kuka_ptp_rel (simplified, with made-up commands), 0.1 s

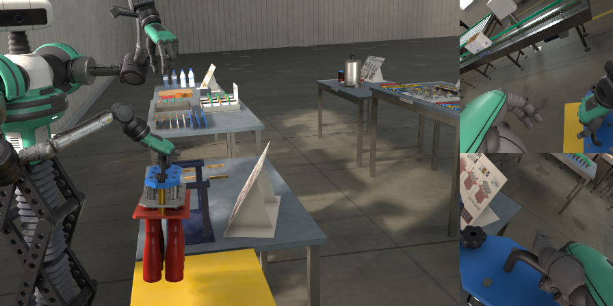R joints 36 44 -34 106 53 -74 19, 505 -174 370, -10 10 -99, 93 36 -6, 0, tips 54 100 78, 22 41 66, 5 42 57, -12 40 54, -25 35 65. L joints 84 3 -43 80 57 -99 18, 501 -77 662, 0 0 -100, -75 66 0, 46, tips 15 -16 124, 24 -77 125, 6 -78 125, -10 -40 66, -22 -40 59. Torso joints 441. Base. Camera 931 -1428 799, -17 95 -28, 99 16 -5

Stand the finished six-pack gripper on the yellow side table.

R: PTP_REL {A1 -0.12, A2 0.14, A3 0.08, A4 0.24, A5 0.03, A6 0.01, A7 0.08}
L: PTP_REL {A1 0.00, A2 0.00, A3 0.00, A4 0.21, A5 0.00, A6 -0.10, A7 0.15}
SET_base({forward 1.0, left -0.4, turn_left 0.01})
